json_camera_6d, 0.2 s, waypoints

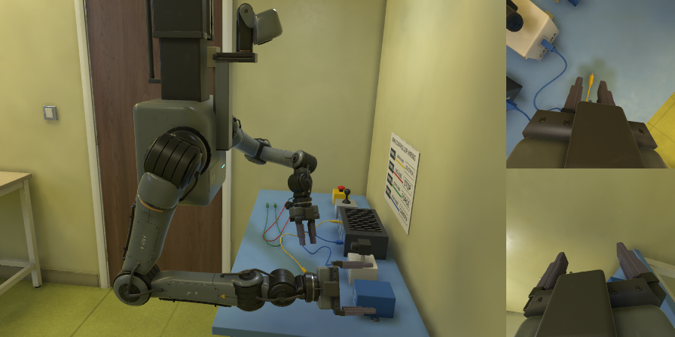R 277 287 925, 100 -1 -3, 0 98 -20, 94. L 191 255 1351, 11 99 -11, -94 7 -33, 30. Base. Camera 720, 2 -96 -27
{"right": {"position": [0.277, 0.287, 0.925], "rotation": [-0.027, -0.204, -0.979, 0.001, 0.979, -0.204], "gripper": 0.094}, "left": {"position": [0.191, 0.255, 1.351], "rotation": [0.319, -0.141, -0.937, -0.941, 0.071, -0.331], "gripper": 0.030}, "base": [0.000, 0.000, 0.000]}

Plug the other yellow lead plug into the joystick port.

{"right": {"position": [0.272, 0.288, 0.926], "rotation": [-0.014, -0.199, -0.980, -0.015, 0.980, -0.199], "gripper": 0.094}, "left": {"position": [0.187, 0.256, 1.351], "rotation": [0.316, -0.139, -0.939, -0.942, 0.074, -0.328], "gripper": 0.030}, "base": [-0.002, 0.000, 0.001]}
